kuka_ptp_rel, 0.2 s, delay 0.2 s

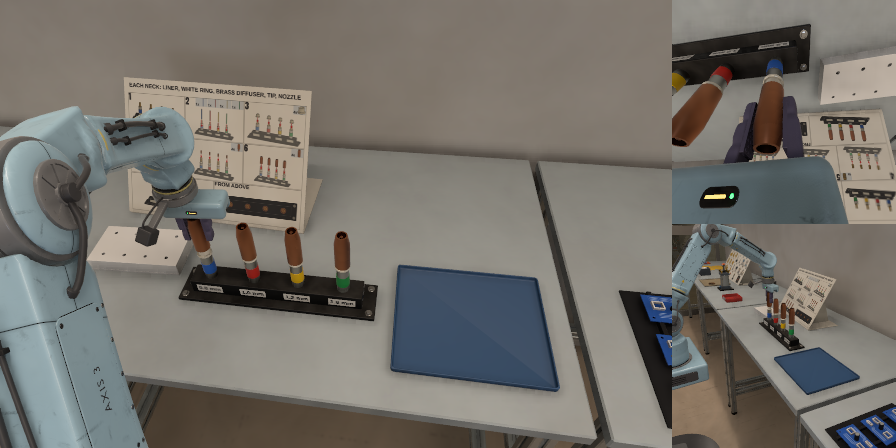R joints -27 34 -21 89 -5 68 -17, 594 129 153, 1 1 -100, 0 100 1, 27. Torso joints 505. Base. Camera 48 -173 717, 71 6 -70, 6 -100 -3

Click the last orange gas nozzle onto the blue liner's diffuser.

PTP_REL {A1 0.10, A2 0.40, A3 0.19, A4 0.51, A5 0.52, A6 -1.10, A7 0.21}
GRIP(0.4)
